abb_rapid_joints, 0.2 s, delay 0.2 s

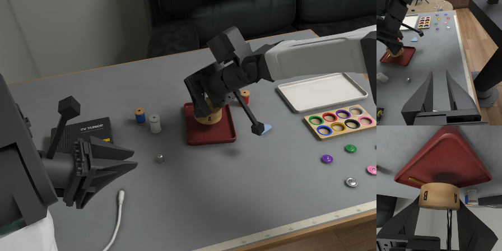R joints 24 64 54 14 91 2, 657 -33 817, 68 29 -67, -38 92 2, 69. L joints -10 41 84 75 34 65, 447 204 945, -4 -86 -52, -100 5 0, 26. Camera 20 235 1385, 71 -23 -67, -36 -93 -5
T_ROB_R: MoveAbsJ [24.2,64.2,53.7,14.4,90.7,1.9], vmax, fine, tool0;
T_ROB_R: g_MoveTo 68.9;
T_ROB_L: MoveAbsJ [-10.4,41.3,84.3,75.3,33.6,65.4], vmax, fine, tool0;
T_ROB_L: g_MoveTo 26.0;

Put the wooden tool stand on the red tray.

T_ROB_R: MoveAbsJ [23.5,65.8,51.0,15.5,90.4,1.6], vmax, fine, tool0;
T_ROB_R: g_MoveTo 58.9;
